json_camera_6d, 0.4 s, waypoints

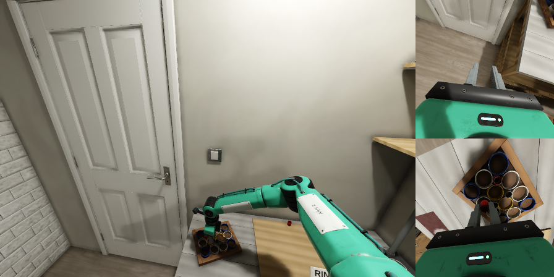R 20 514 762, 1 94 35, 29 -34 90, 20. L -329 631 426, -1 44 90, 100 1 1, 30. Base. Camera 1604, 0 -94 -35
{"right": {"position": [0.020, 0.514, 0.762], "rotation": [-0.958, -0.094, 0.269, 0.285, -0.338, 0.897], "gripper": 0.020}, "left": {"position": [-0.329, 0.631, 0.426], "rotation": [0.004, -0.897, 0.441, 1.000, 0.010, 0.011], "gripper": 0.030}, "base": [0.000, 0.000, 0.000]}

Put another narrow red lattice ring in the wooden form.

{"right": {"position": [0.001, 0.536, 0.776], "rotation": [-0.964, -0.094, 0.251, 0.267, -0.339, 0.902], "gripper": 0.000}, "left": {"position": [-0.329, 0.631, 0.426], "rotation": [0.005, -0.898, 0.441, 1.000, 0.012, 0.011], "gripper": 0.030}, "base": [0.000, 0.000, 0.000]}
